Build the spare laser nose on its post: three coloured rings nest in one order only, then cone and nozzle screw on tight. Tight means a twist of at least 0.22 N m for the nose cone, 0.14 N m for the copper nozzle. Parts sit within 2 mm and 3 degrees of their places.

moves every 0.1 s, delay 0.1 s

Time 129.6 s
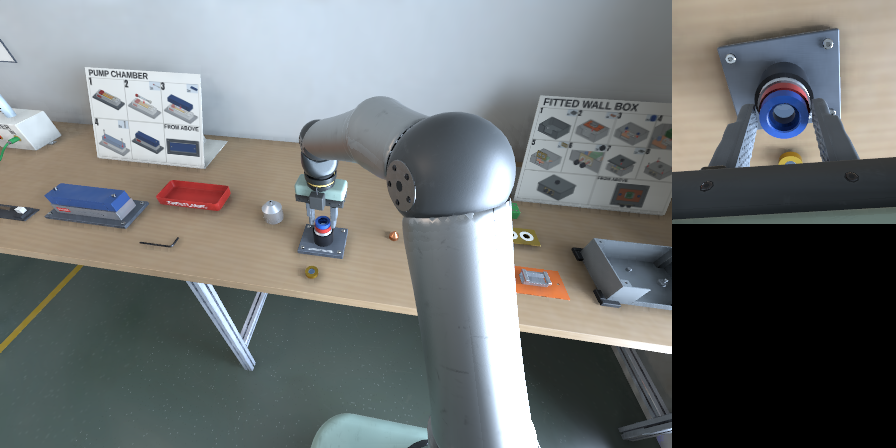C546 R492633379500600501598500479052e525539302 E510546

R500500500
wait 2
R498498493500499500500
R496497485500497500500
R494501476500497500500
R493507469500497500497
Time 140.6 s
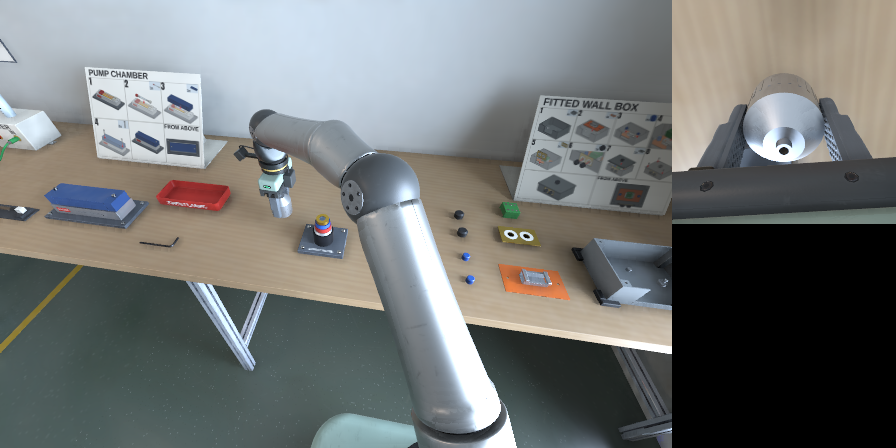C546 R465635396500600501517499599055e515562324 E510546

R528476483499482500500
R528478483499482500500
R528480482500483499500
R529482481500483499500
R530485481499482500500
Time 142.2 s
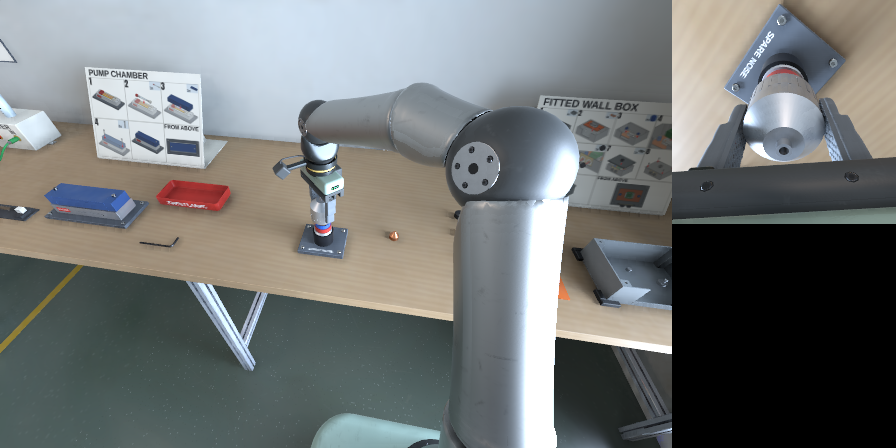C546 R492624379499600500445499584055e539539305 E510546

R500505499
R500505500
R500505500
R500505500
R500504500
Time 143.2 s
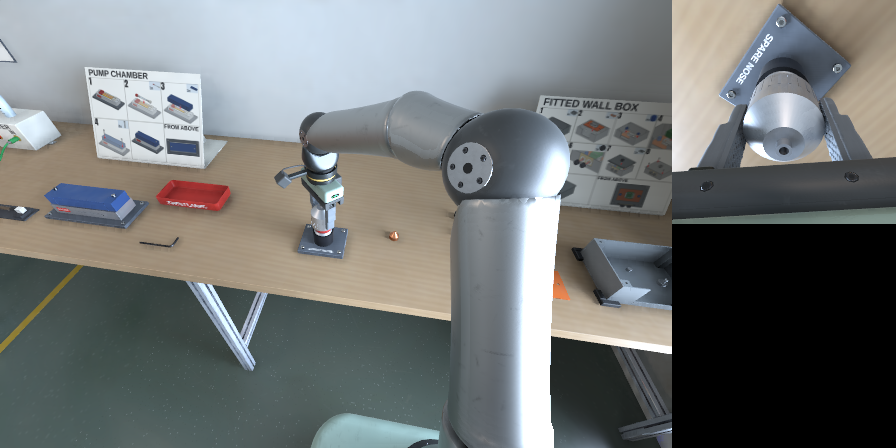C546 R492630379499600500445499584055e539540307 E510546

R500505500
R500505500
R500505500
R500505499
R500505499
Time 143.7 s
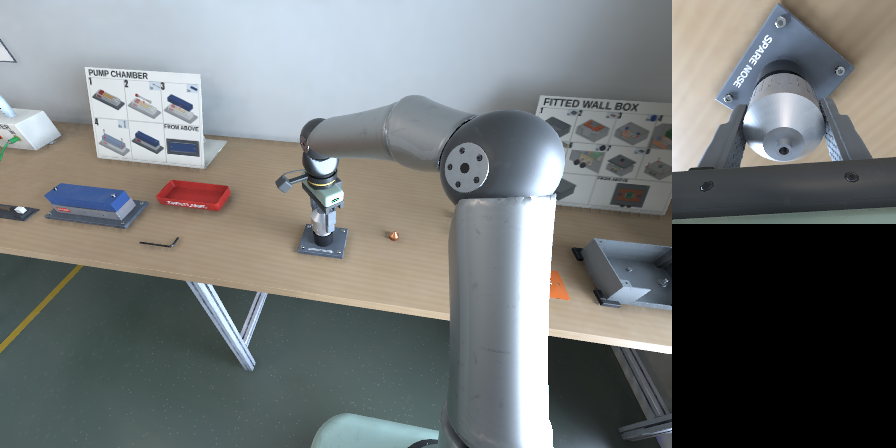C546 R492633379499600500445499584055e539541308 E510546

R500504500
hold
hold
R500501500500513500500
R500501500500527500500
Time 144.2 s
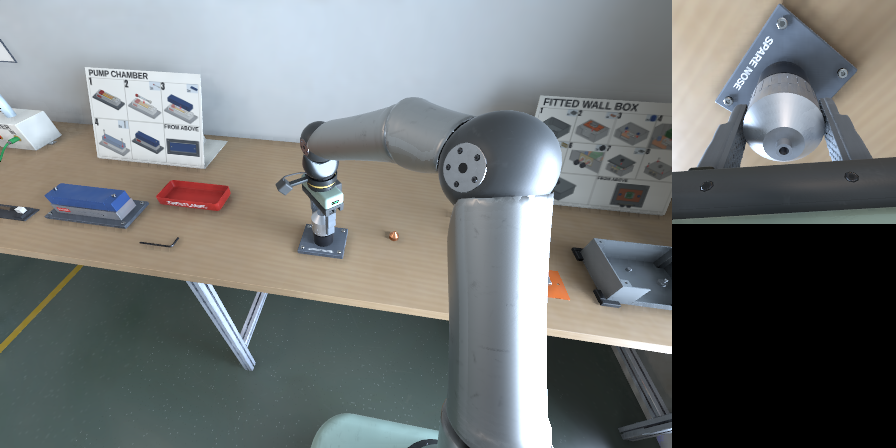C546 R492634379500600500447500585056e539542309 E510546

R500501500500538500500
R500501500500546500500
R500501500500549500500
R500501500500550500500
R500501500500550500500
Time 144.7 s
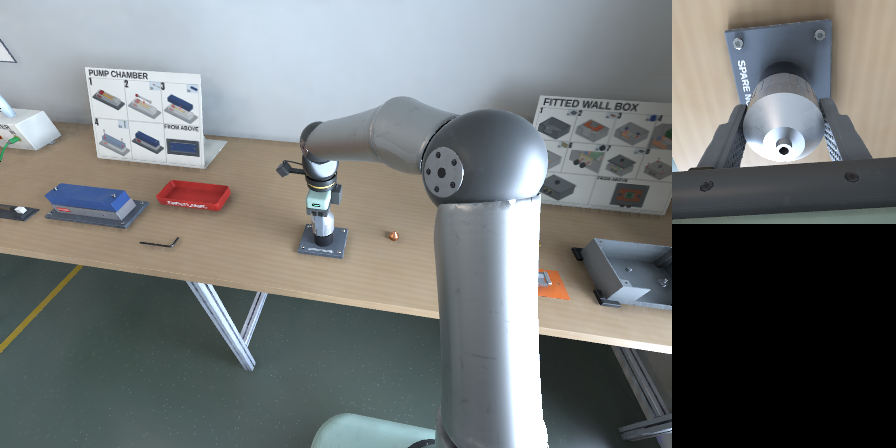C546 R492634379500600500526500597056e534540306 E510546

R500501500500550500500
R500501500500550500500
R500501500500550500500
R500501501500550500500
R500501501500550500500
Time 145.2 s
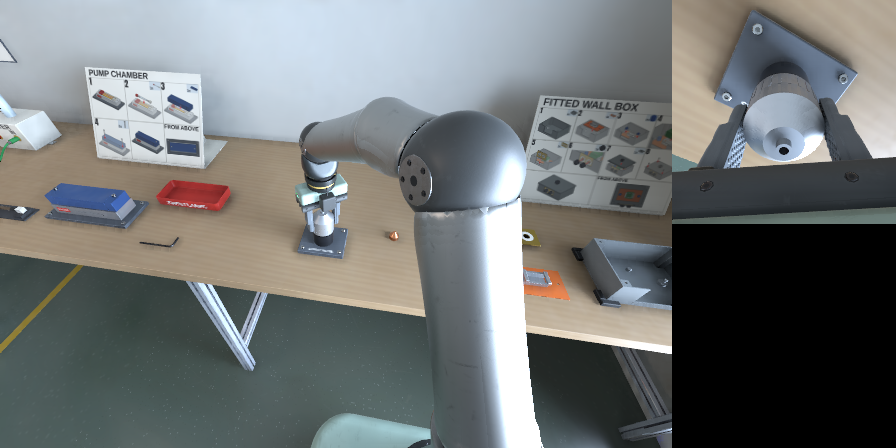C546 R492634379500600500594500534055e528539304 E510546

R500501501500550500500
R500501501500550500500
R500501501500550500500
R500501501500550500500
R500501501500550500500
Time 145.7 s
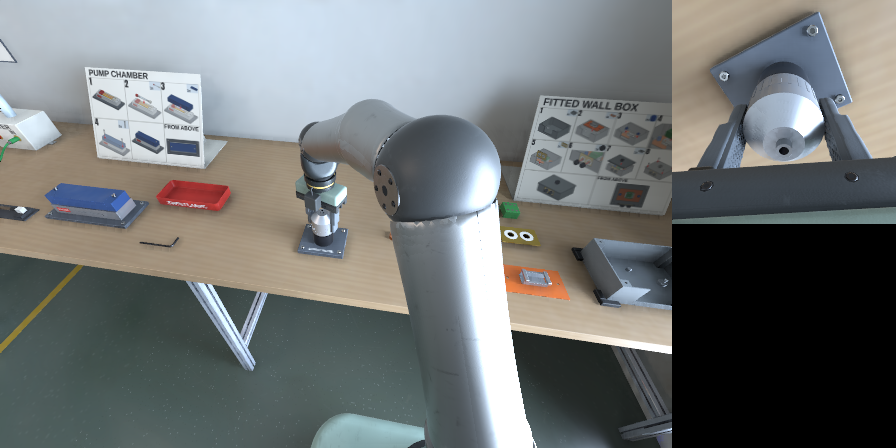C546 R492634379500600500581500442055e522539301 E510546

R500501501500550500500
R500501501500550500500
R500501501500549500500
R500501501500550500500
R500501501500550500500
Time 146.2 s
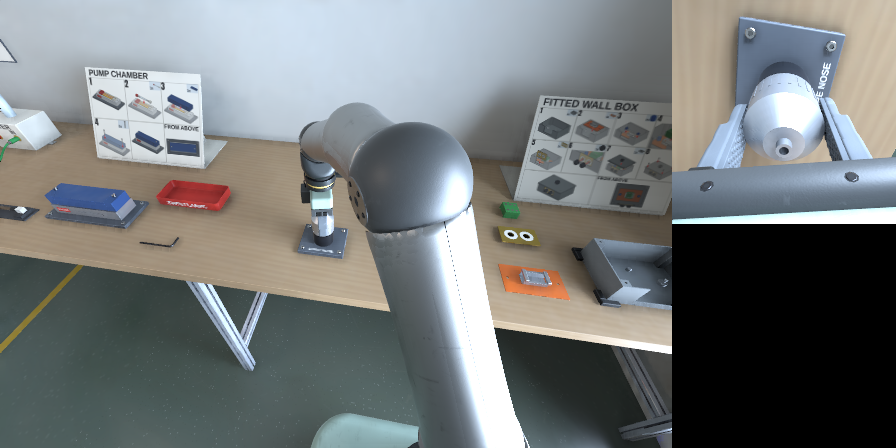C546 R492634379500600500499500400055e516540300 E510546

R500501500500550500500
R500501500500549500500
R500501500500541500500
R500502500500531500514
R500502500500518500509
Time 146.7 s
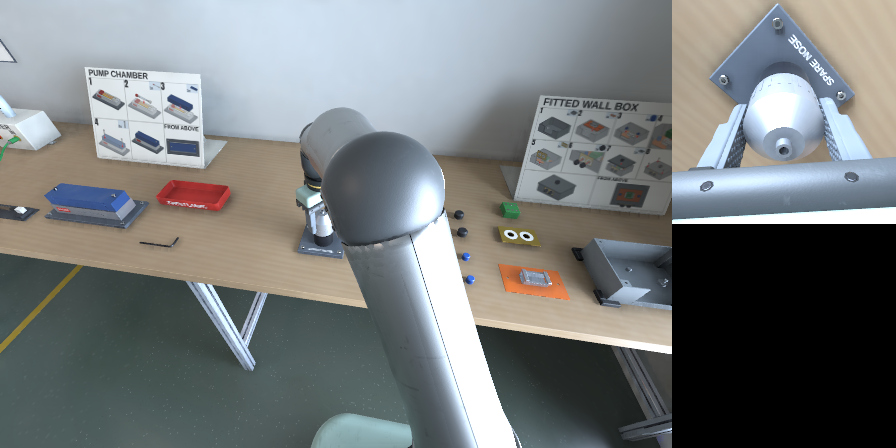C546 R492634379500600500423500437057e511541298 E510546

hold
hold
R500500500500498500500
R500500500500487500500
R500499500500474500500
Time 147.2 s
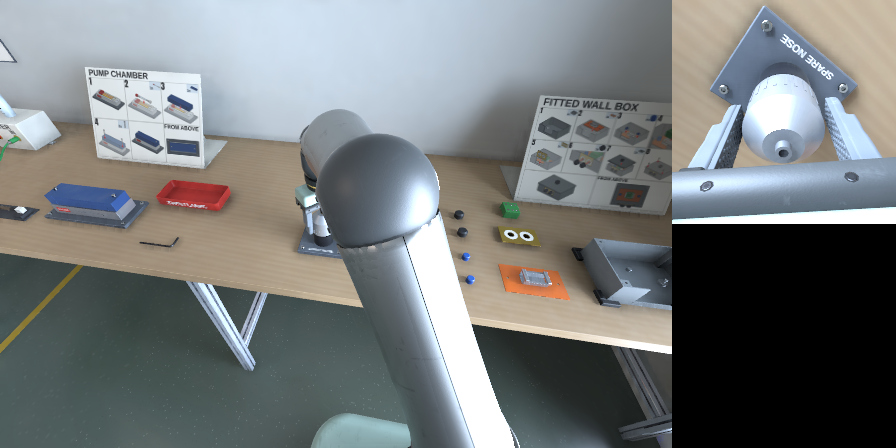C546 R492635379500600500419500442064e510541297 E510546

R501499501500462500500
R500500500500453500500
R500500500500450500500
R500500500500450500500
R500500500500450500500
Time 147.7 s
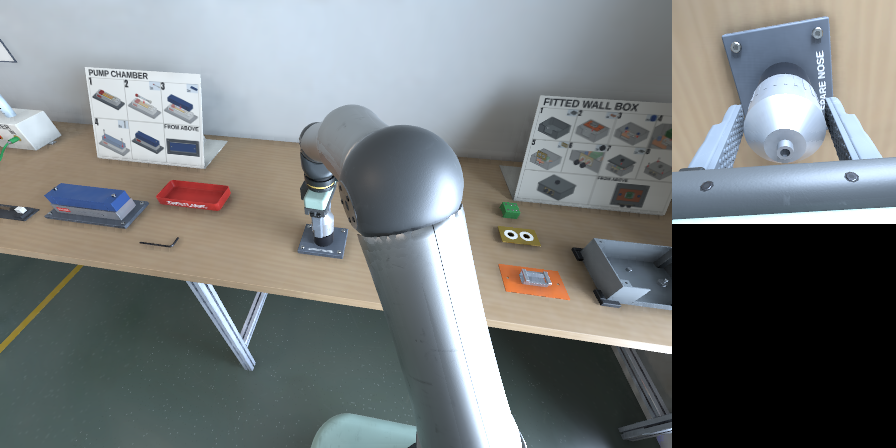C546 R492635379500600500487500401064e514540299 E510546

R500500500500450500500
R500500500500450500500
R500500500500450500500
R500500500500450500500
R500500500500450500500
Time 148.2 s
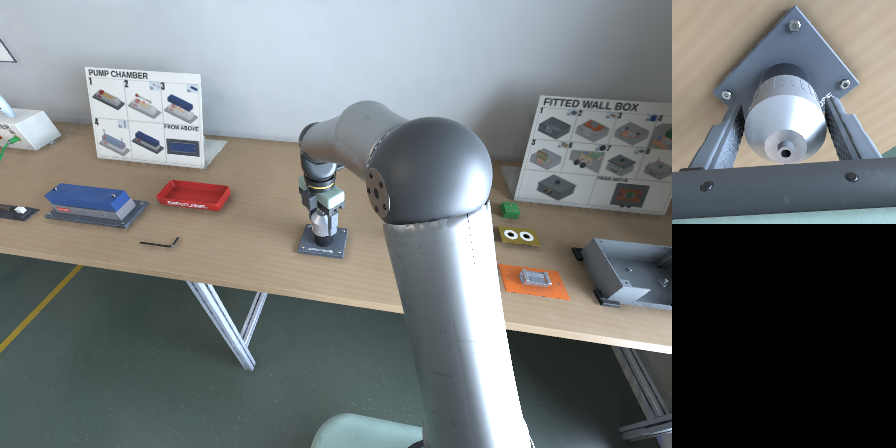C546 R492635379500600500574500433064e520540301 E510546

R500500500500450500500
R500500500500450500500
R500500500500451500500
R500500500500451500500
R500500500500450500500
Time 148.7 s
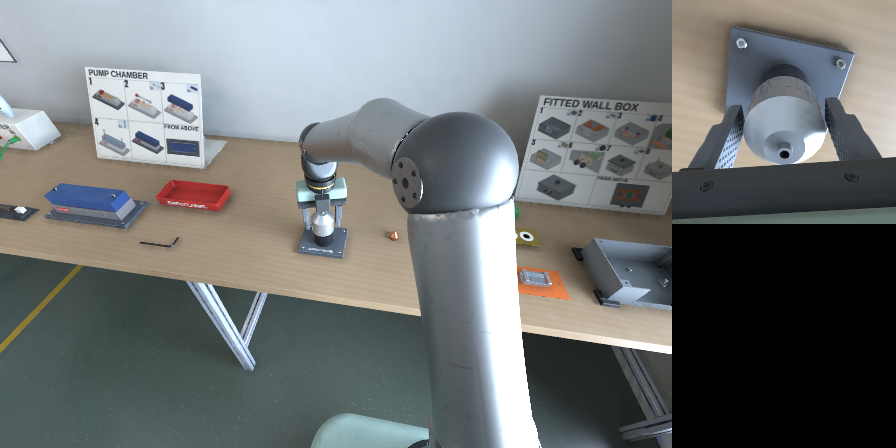C546 R492635379500600500597500523064e526539303 E510546

R500500500500450499500
R500500500500450499500
R500500500499450500500
R500500500499450500500
R500500500500450500500
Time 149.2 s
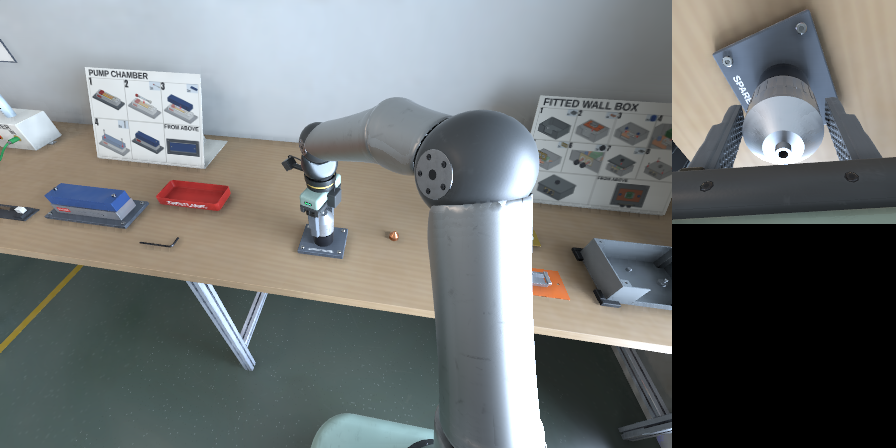C546 R492635379500600500536500593064e532540306 E510546

R500499500500450500500
R500500500500450500500
R500500500500450500500
R500500500500450500500
R500500500500450500500
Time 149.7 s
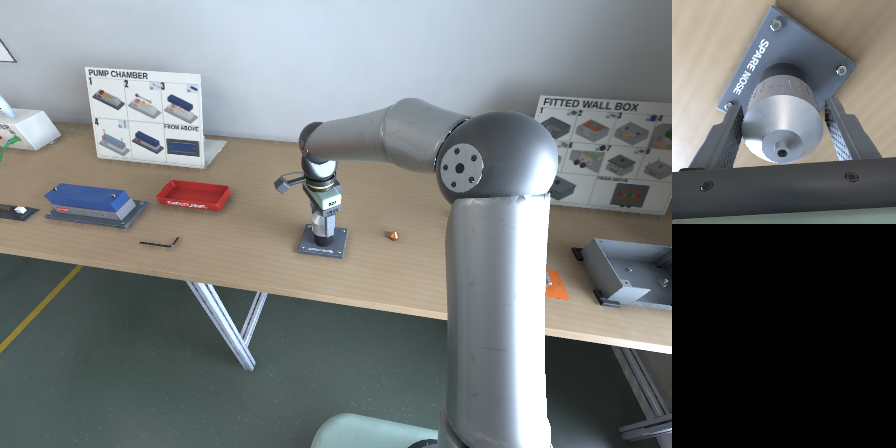C546 R492634379500600500444500583064e538542309 E510546

R500500500500451500500
R500500500500451500500
R500500500500451500500
R500500500500458500500
R500501500500468500500
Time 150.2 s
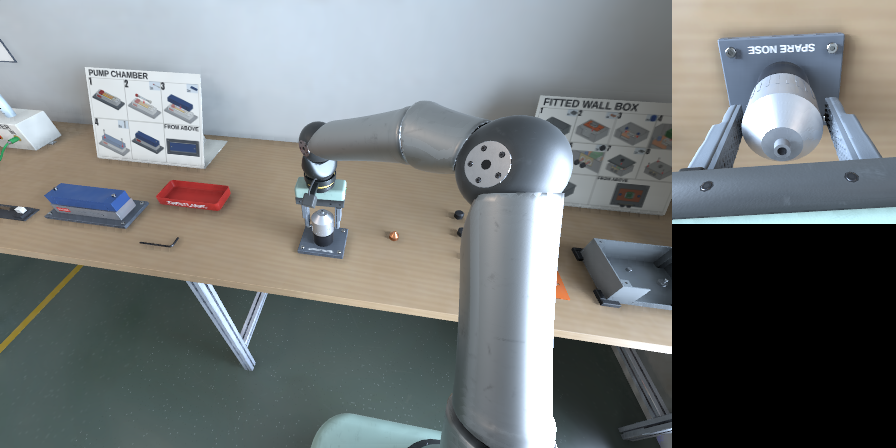C546 R492634379500600500400500503064e545544312 E510546

R500500500500482500500
hold
hold
R500500500500501500460
R500500500500500500460
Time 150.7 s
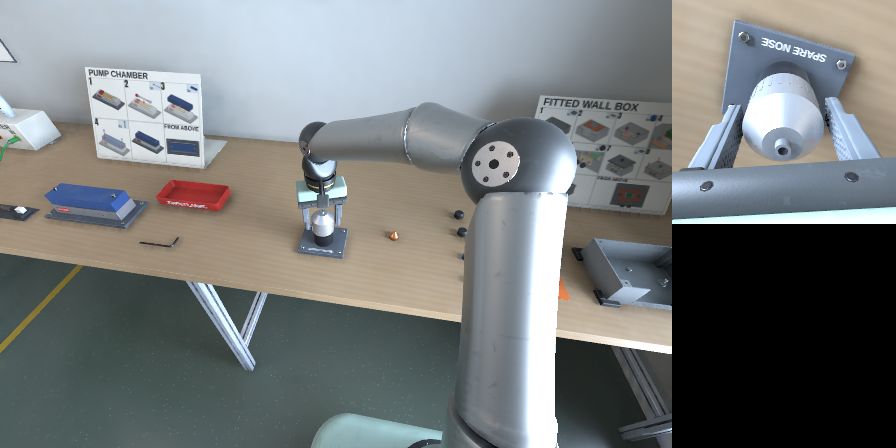C546 R492634379500600500402500481064e547546314 E510546

R500500500500500500460
R500500500500500500490
R500500500500500500490
R500500500500500500490
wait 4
R500500500500514500500
R500500500500530500500
R499501500500542500500
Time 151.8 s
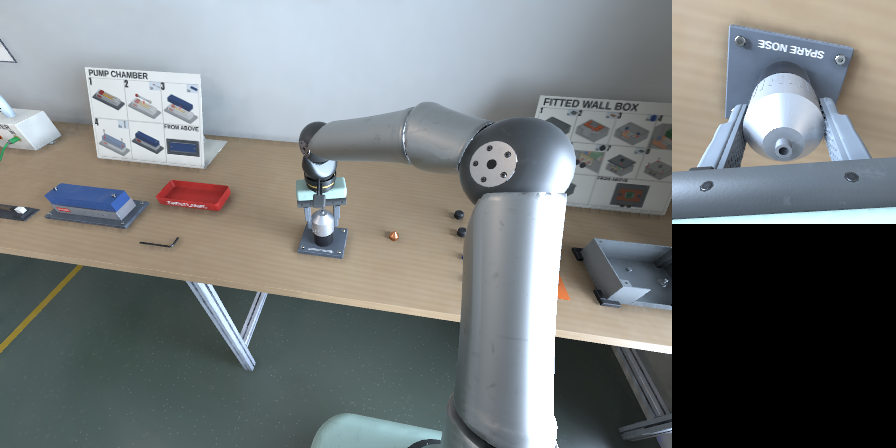C546 R492634379500600500400500496055e546545313 E510546

R499501500500549500500
R499501500500552500500
R499501500500554500500
R499500500500554500500
R499500500500553500500
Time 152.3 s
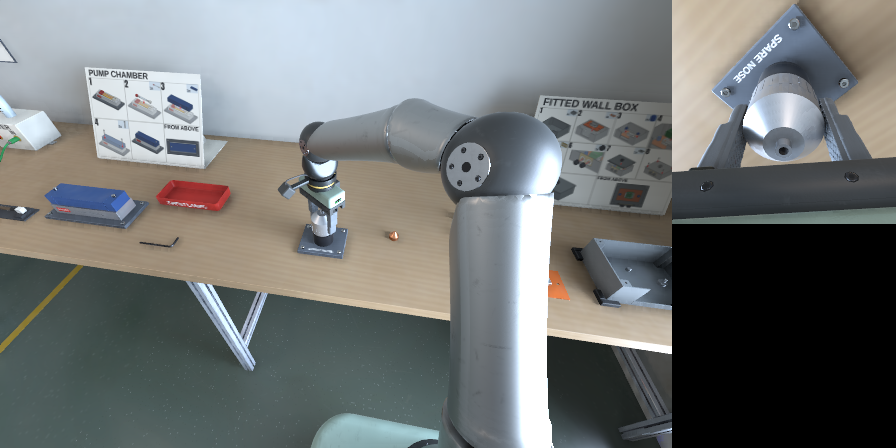C546 R492634379500600500440500580055e540542310 E510546

R499500500500553500500
R499500501500554500500
R498500501500554500500
R498500501500553500500
R499500501500554500500
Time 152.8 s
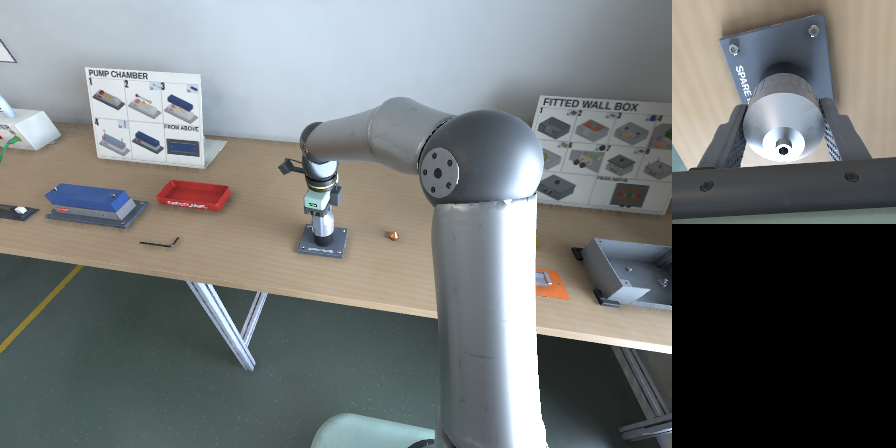C546 R492635379500600500538500593055e533540306 E510546

R499500501500554500500
R499500502500554500500
R499500502500554500500
R499500502500554500500
R499500502500553500500
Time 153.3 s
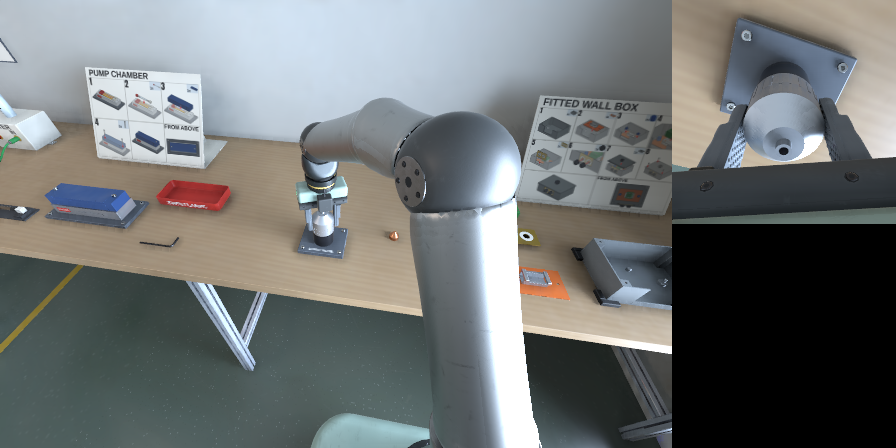C546 R492635379500600500599500514055e527539304 E510546

R500500502500553500500
R500500502500554500500
R500500502500554500500
R500500502500554499500
R500500502500554499500
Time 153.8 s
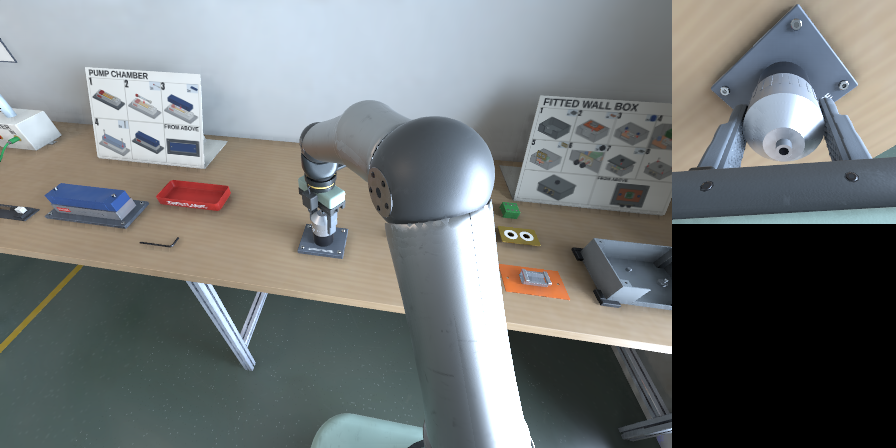C546 R492635379500600500563500422055e521539301 E510546

R500500501500553500500
R500500501500553499500
R501500501500554499500
R501500501500554500500
R500500501500552500500
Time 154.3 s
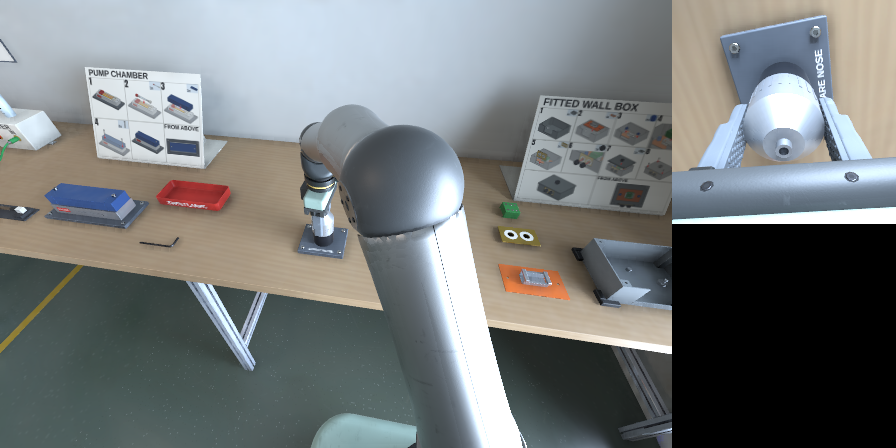C546 R492635379500600500465500406055e515540299 E510546

R500500501500545500500
R500500500500535500514
R500500500500519500510
hold
hold
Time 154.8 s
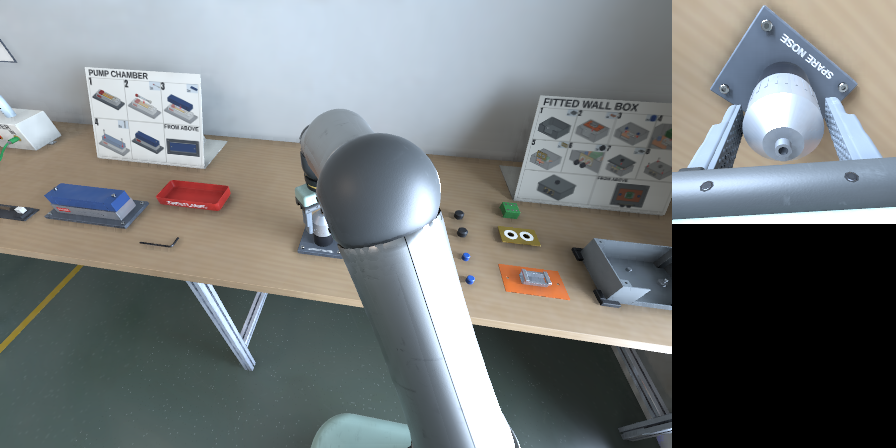C546 R492635379500600500417500445065e510541297 E510546

R500500500500498500500
R500500500500487500500
R500500500500474500500
R501500500500462500500
R500500500500453500500
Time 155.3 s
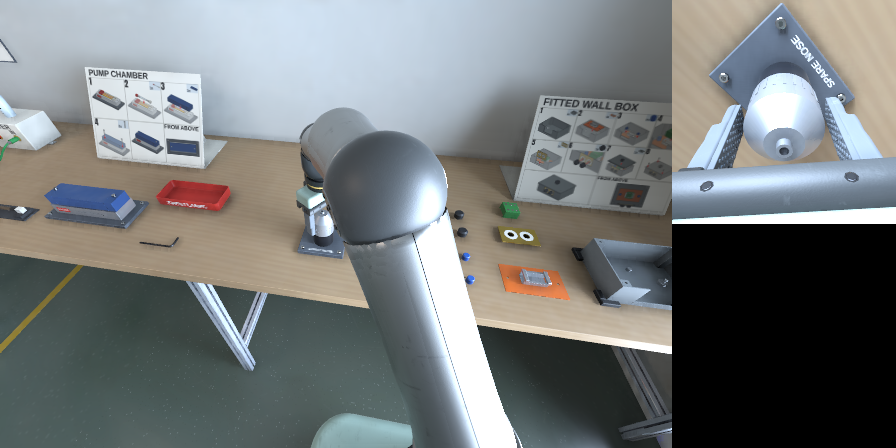C546 R492635379500600500435500424065e511541298 E510546

R500500500500451500500
R500500500500450500500
R500500500500450500500
R500500500500450500500
R500500500500450500500
